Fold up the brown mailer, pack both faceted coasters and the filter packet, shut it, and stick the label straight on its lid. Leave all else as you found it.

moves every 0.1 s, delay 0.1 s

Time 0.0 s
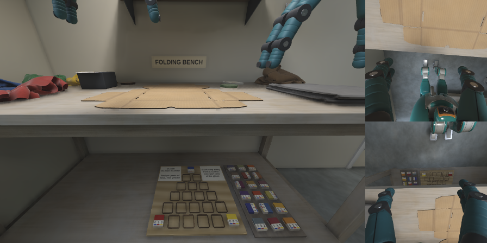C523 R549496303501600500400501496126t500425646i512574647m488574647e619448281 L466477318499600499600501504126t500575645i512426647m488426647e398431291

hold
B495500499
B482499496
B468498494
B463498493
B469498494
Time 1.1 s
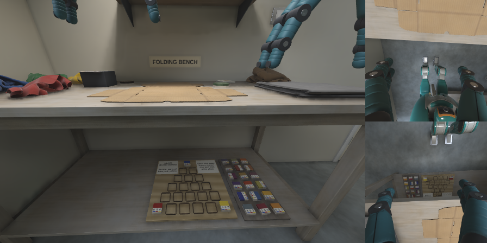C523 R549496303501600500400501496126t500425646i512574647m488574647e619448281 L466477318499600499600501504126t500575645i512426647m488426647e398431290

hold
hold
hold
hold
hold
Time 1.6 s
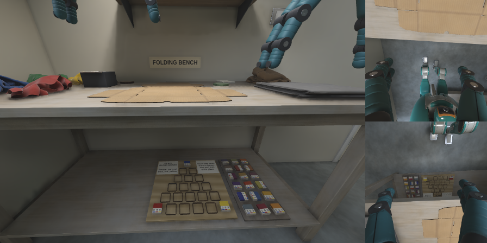C523 R549496303501600500400501496126t500425646i512574647m488574647e619448281 L466477318499600499600501504126t500575645i512426647m488426647e398431291

R500497500 L500497500e500503502
R500490500e499502503 L500490500e501506506
R500481500501500500500e498501504 L500481500501500500500e502504507
R500476500e497496504 L500474500e504499506
R500474500e496492503 L500474499e505496505
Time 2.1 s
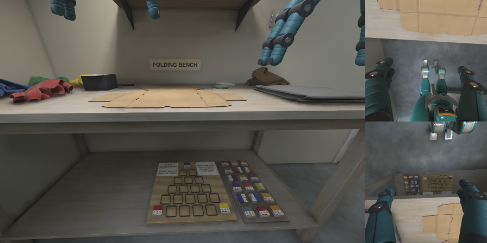C523 R549494303501600502400501496126t500425646i512574647m488574647e618453282 L466475317499600500600501504126t500575645i512426647m488426647e399437292

R500475500e496489502 L500475499e505492503
R500478500e497488500 L500478500e504490501
R500485500e498489498 L500485501e503491500
R500495500499500500500e498497499 L500496501499500500500e502500501
Re498504501 L500502501e502506502
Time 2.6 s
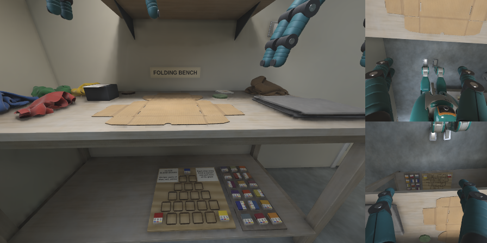C523 R549497301501600501400501496126t500425646i512574647m488574647e617461280 L466479315499600499600501504126t500575645i512426647m488426647e401446291

hold
hold
hold
hold
L501500499499499499500
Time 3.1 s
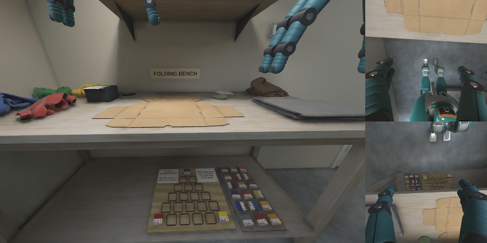C523 R549497301501600501400501496126t500425646i512574647m488574647e616462281 L466479315499600500600501504126t500575645i512426647m488426647e402448292

L502502498498498498500
R500500500 L505503495496497495500
L507504492494495493500e494502497
L509505490492493491500e493500496
L512505487490491489500e490504495
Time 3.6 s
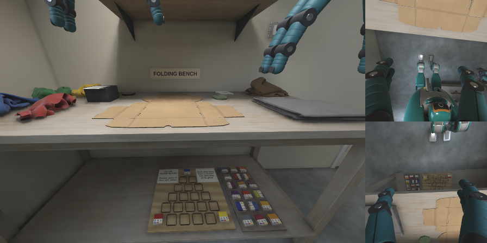C523 R549498301501600501400501496126t500425646i512574647m488574647e616462280 L470481312510599491599492512126t500575645i512426647m488426647e399449291

L514504485488489487500e490505495
L516500484486487486500e489505494
L518498483482484484500e487508493
L520494483479481483500e485507491
L521489484476478482500e483507489
